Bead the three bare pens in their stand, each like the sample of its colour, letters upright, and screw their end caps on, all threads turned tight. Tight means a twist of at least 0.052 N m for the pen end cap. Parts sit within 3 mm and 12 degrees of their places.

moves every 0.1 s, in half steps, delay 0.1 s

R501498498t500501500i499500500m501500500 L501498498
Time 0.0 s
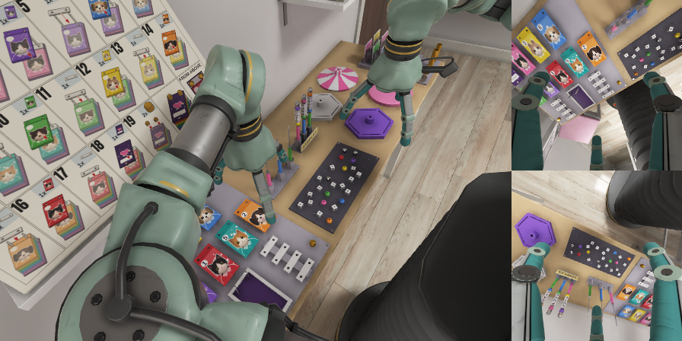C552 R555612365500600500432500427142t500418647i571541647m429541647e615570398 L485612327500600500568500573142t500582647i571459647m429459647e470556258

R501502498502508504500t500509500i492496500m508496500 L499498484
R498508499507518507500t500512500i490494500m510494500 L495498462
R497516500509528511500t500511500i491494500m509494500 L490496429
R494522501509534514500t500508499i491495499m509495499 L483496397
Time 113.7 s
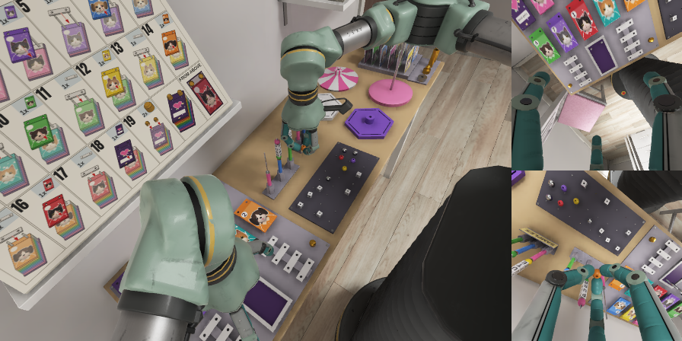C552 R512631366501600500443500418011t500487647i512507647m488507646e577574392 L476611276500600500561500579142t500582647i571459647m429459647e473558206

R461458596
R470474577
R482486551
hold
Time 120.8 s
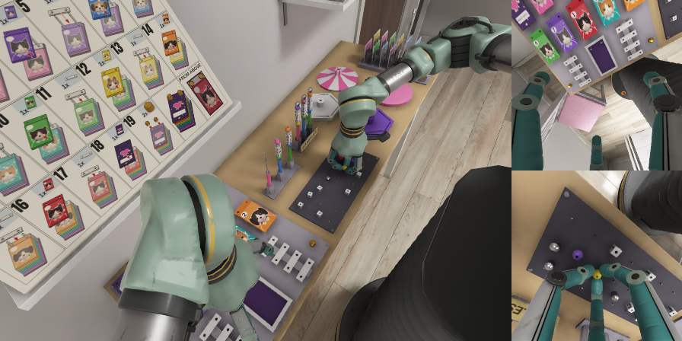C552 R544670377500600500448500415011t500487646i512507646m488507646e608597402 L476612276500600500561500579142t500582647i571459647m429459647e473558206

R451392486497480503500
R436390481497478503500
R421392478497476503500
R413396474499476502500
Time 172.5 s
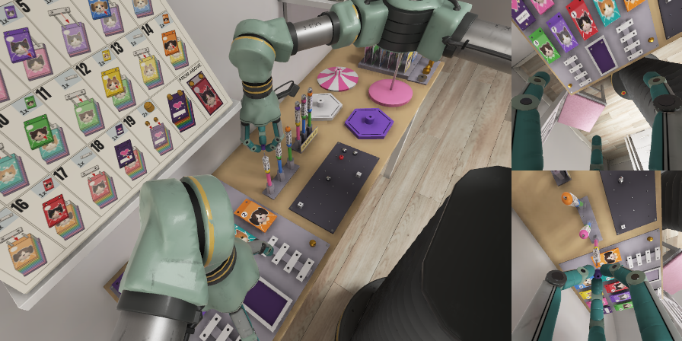C552 R487623363495600494503495400011t500488646i512508647m488507647e560567378 L476612276500600500561500579142t500582647i571459647m429459647e473558206

R504528501
R504528501t500503499i494498497
R503526500
R503522500
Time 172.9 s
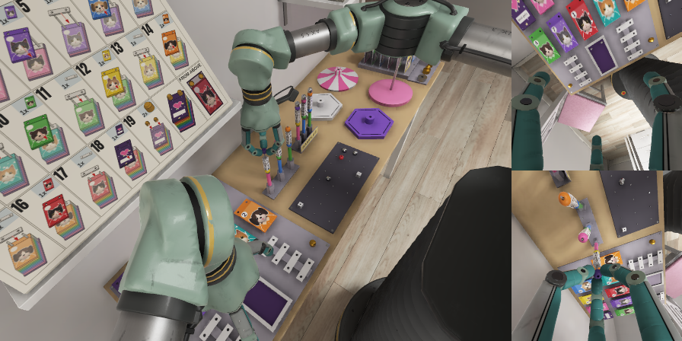C552 R488627363497600496503496400011t500488646i512508647m488507647e559568377 L476612276500600500561500579142t500582647i571459647m429459647e473558206

R503520500
R503518500
R503512500
hold
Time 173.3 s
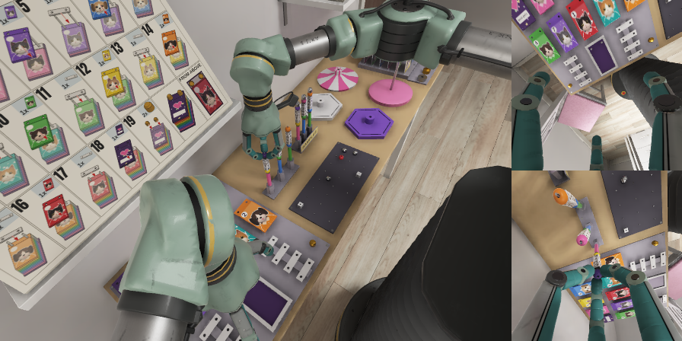C552 R487631363497600496503496400011t500488646i512508647m488507647e559571377 L476611276500600500561500579142t500582647i571459647m429459647e473558206

hold
hold
Rt500502499i496498498m504498498
Rt500501499i499499499m501499499
Rt500499500i501500500m499500500
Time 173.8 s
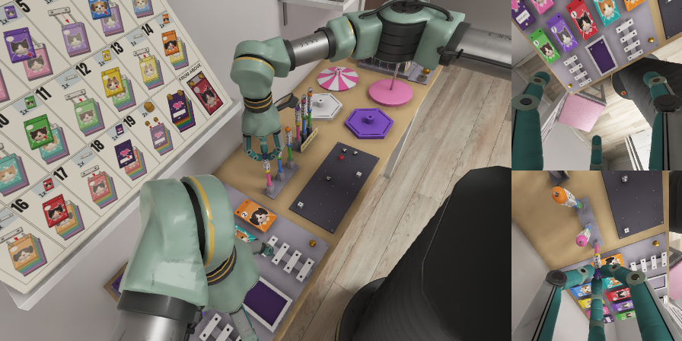C552 R487632363497600496503496400011t500487647i512508647m488507647e559571377 L476611276500600500561500579142t500582647i571459647m429459647e473558206

Rt500498500i502501500m498501500
Rt500497500i503502500m497502500
Rt500496500i503502500m497502500
Rt500496500
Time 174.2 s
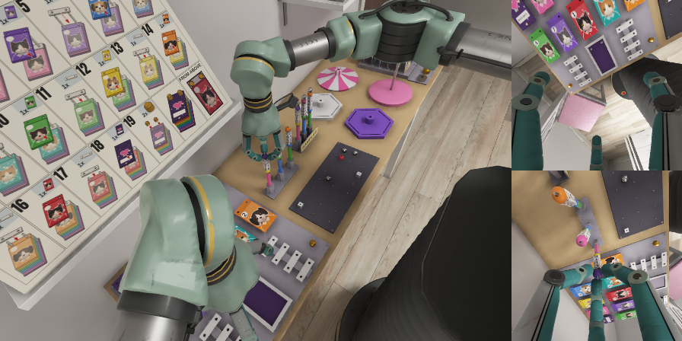C552 R487632363497600496503496400017t500485646i514509647m485508647e559571377 L476612276500600500561500579142t500582647i571459647m429459647e473558206

Rm499501500
R506494500i501500500
R507476501
R514458502500496500500
R539448505500492500500
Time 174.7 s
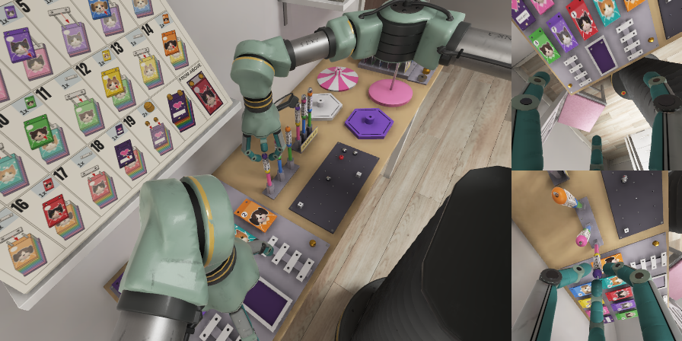C552 R488631363497600496503496400021t500481647i516510647m484509647e559571378 L476612276500600500561500579142t500582647i571459647m429459647e473558206

R569452510499486502500
R603472516500484503500
R627494519502482501500
R640522519501482498500
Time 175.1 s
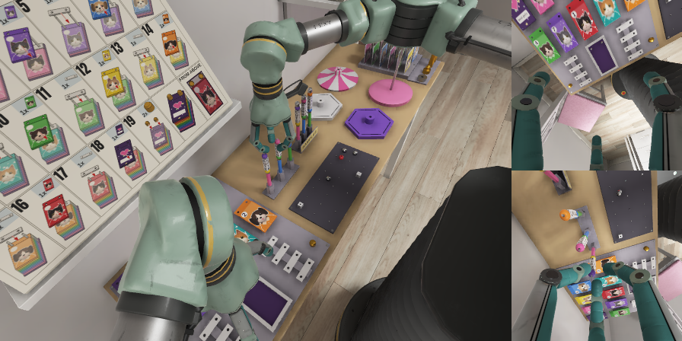C552 R495624364497600496508496400022t500481646i516510647m484509647e566567384 L476612276500600500561500579142t500582647i571459647m429459647e473558206

R640544519501482498500
R629570517503482497500
R614590515503482497500
R594610511503480497500
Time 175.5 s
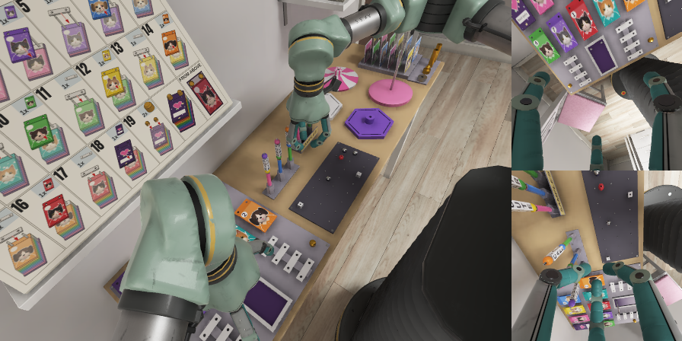C552 R516630367497600497518498402022t500481646i516510647m484509647e583570396 L477611276500600500561500579142t500582647i571459647m429459647e473558206

R574624509503480497500
R553630507503480497500
R536628505503482497500
R521610500503482497500
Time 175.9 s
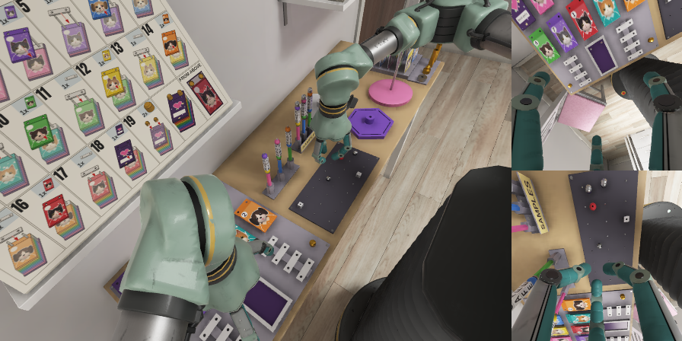C552 R529648369499600498528499404022t500481647i516510647m484509647e593580400 L476611276500600500561500579142t500582647i571459647m429459647e473558206

R511586499504484498500
R504554498503486500500
hold
hold
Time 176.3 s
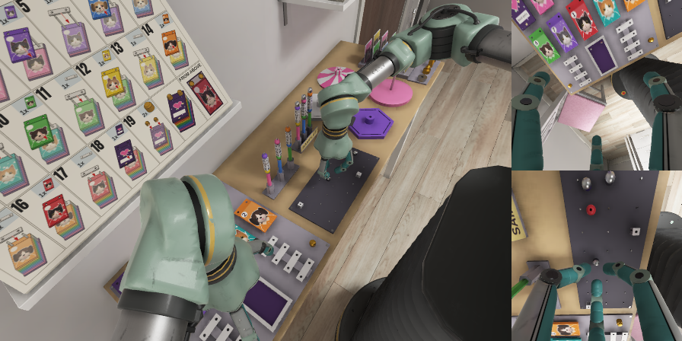C552 R531663369500600500536500407022t500481647i516510647m484509647e593588399 L476612276500600500561500579142t500582647i571459647m429459647e473558206

hold
hold
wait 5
R500508500
R500520500
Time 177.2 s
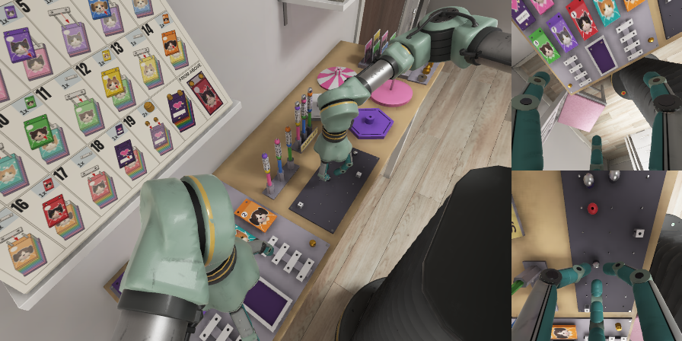C552 R531665369500600500538500408022t500481647i516510647m484509647e593589399 L476611276500600500561500579142t500582647i571459647m429459647e473558206

R500532500
R501536498
R501532498
R503524500
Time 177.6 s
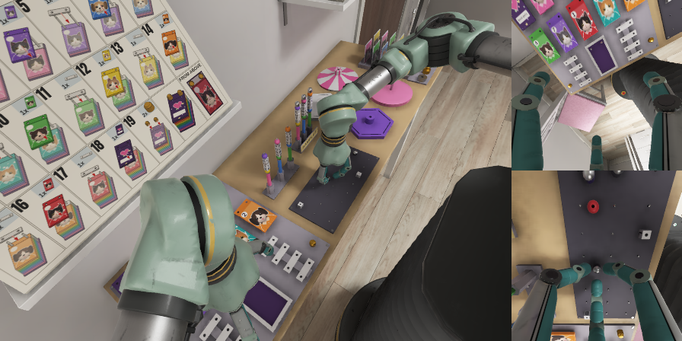C552 R531669369500600500538500408022t500481647i516510647m484509647e592592398 L476611276500600500561500579142t500582647i571459647m429459647e473558206

hold
R503506500
hold
hold
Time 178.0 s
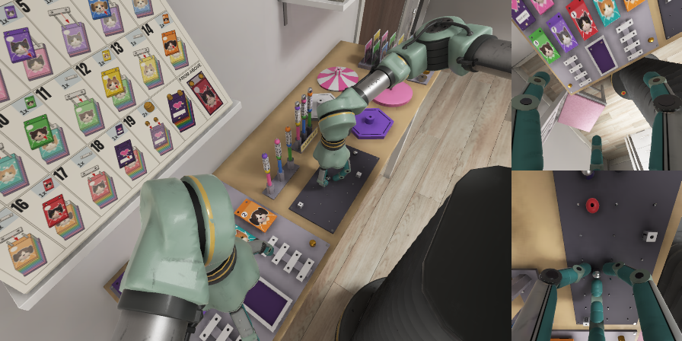C552 R531672369500600500538500408021t500481647i516510647m484509647e592594398 L476611276500600500561500579142t500582647i571459647m429459647e473558206

Rt500504500i496497500m504498500
Rt500505500
Rt500505500i495497500m504497500
Rt500505500i495497500m505497500
Rt500505500i495498500
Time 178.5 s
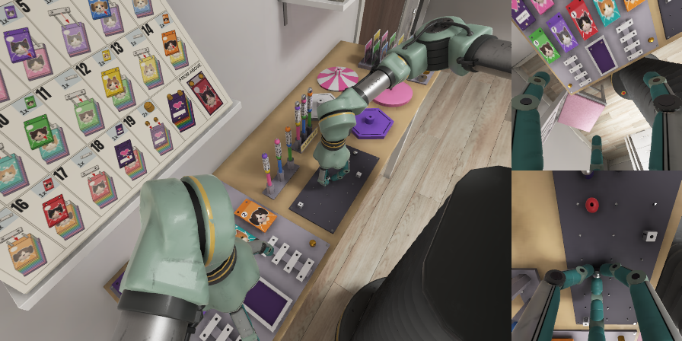C552 R531672369500600500538500408012t500486647i512507647m487507647e592594398 L476611276500600500561500579142t500582647i571459647m429459647e473558206

Rt500501499i498499499m502499499
Rt500504497i494497496m506497496
hold
R501496498
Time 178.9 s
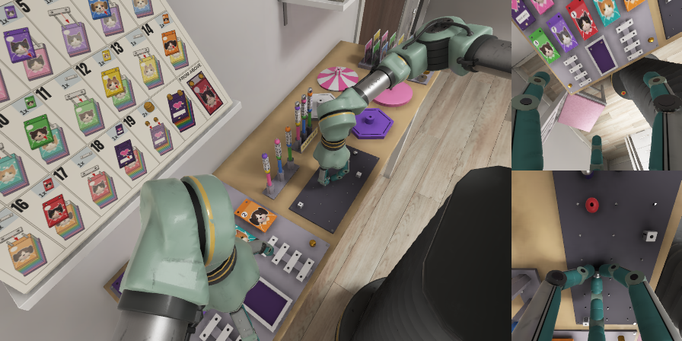C552 R531672369500600500538500408009t500487646i511506646m489507646e592594398 L476611276500600500561500579142t500582647i571459647m429459647e473558206

R501482498500496500500
R501464498500488500500
R498448499499476502500
R494440500499464502500
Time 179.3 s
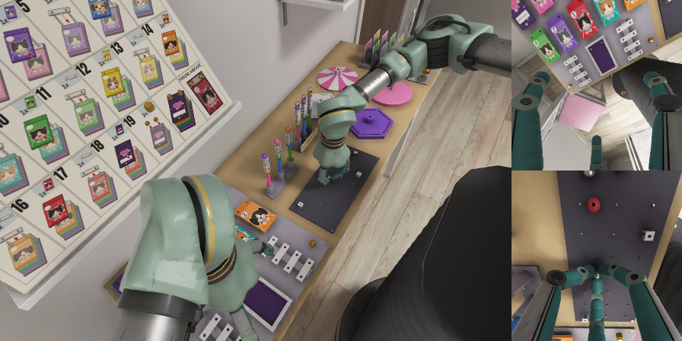C552 R531669369500600500541500409009t500488646i511506646m489507646e592593398 L476611276500600500561500579142t500582647i571459647m429459647e473558206

R486434498499456502500
R479428497499452502500
R471426493497450503500
R466424494497448503500
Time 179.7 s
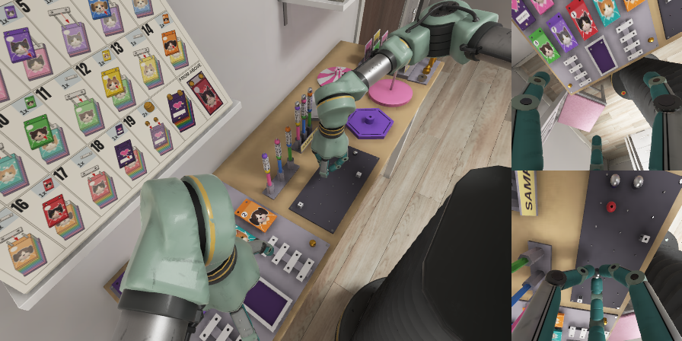C552 R528660369499600499561500420009t500488646i511506646m489507646e591586399 L476611276500600500561500579142t500582647i571459647m429459647e473558206

R461426493497448503500
R458428493499448502500
R456432493500450503500
R454434492499450504500
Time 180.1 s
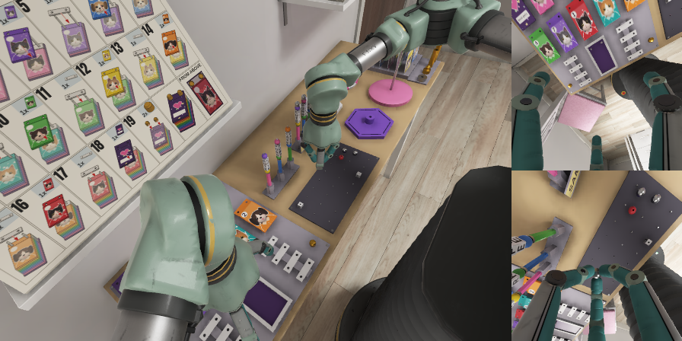C552 R522649368499600498580500440009t500488646i511506646m489507646e587578398 L476611276500600500561500579142t500582647i571459647m429459647e473558206

R451434492499450504500
R450436490499450504500
R447438491499450504500
R445440489499448504500
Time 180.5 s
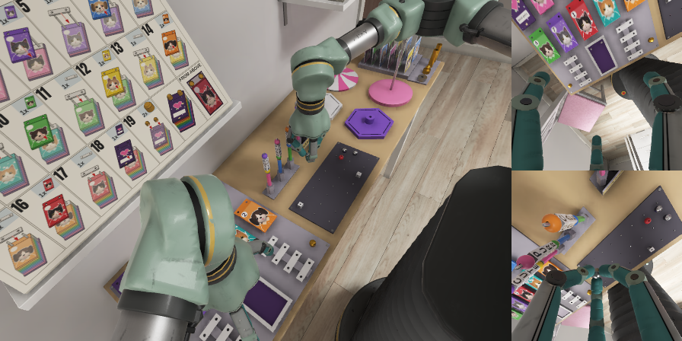C552 R514639367497600497593501464009t500488646i511506646m489507646e581570395 L476611276500600500561500579142t500582647i571459647m429459647e473558206

R443442490499448504500
R441446491500448503500
R440448490500450506500
R437452490500450506500
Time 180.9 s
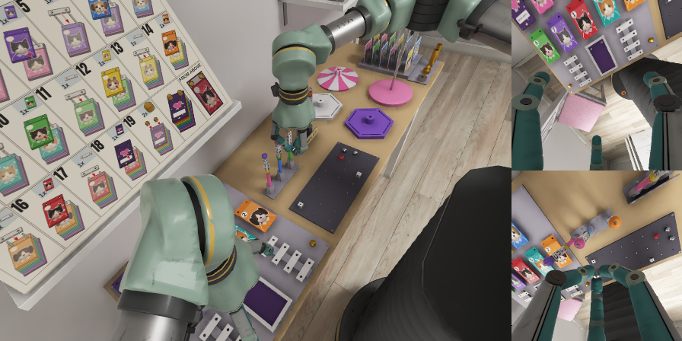C552 R505631365497600495600503491009t500488646i511506646m489507646e575564390 L476611276500600500561500579142t500582647i571459647m429459647e473558206

R438456488500450506500
R440464490500450506500
R447472491500450506500
R456480493500448506500
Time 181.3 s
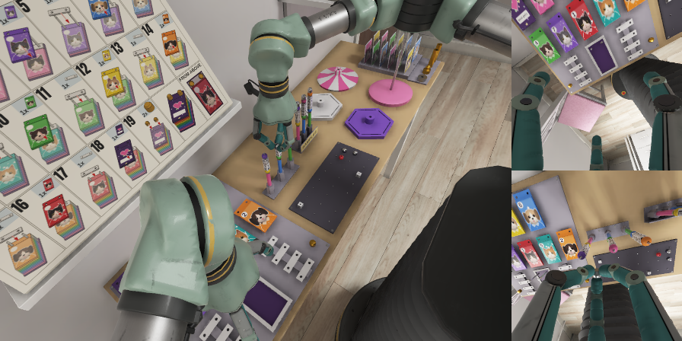C552 R494624364496600494598505517009t500488646i511506646m489507646e567560383 L476612276500600500561500579142t500582647i571459647m429459647e473558206

R464486495500448506500
R471492496500452506500
R481494497502464504500
hold
